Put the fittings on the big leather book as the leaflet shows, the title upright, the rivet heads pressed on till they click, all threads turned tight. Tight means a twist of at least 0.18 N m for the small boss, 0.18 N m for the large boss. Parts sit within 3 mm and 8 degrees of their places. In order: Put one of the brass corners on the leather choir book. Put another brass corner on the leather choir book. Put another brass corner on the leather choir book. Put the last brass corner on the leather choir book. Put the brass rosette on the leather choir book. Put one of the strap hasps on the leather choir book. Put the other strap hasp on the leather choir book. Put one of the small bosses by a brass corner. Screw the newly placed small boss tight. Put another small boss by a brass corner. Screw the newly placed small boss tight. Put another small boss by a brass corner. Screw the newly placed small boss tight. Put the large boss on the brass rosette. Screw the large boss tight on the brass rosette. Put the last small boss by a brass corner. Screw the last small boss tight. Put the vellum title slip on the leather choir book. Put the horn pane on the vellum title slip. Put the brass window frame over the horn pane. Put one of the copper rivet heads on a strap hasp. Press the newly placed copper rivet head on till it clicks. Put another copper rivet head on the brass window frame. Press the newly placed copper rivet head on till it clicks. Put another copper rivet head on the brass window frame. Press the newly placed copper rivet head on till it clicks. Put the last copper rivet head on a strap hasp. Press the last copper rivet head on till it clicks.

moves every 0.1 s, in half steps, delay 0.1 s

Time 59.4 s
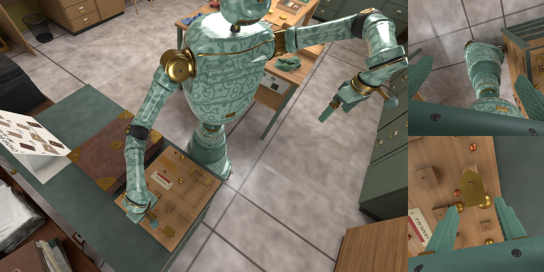C557 R461725297499600501441501419048e447678366 L628630362500600500409500458110e652582429

R513524493
R511526495498498500500
R504524498
R500522500
R500518500500500500460
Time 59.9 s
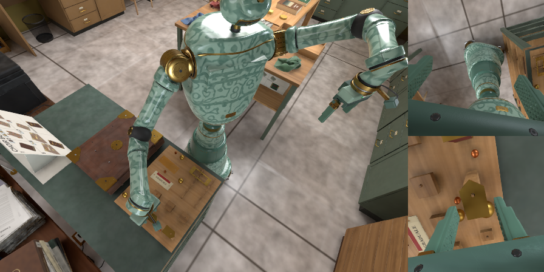C557 R463731296500600501442500419048e449680366 L628630362500600500409500458110e652582429

R500510500500500500460
R500502500500500500466
R500502502
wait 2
R500474502
R500440502
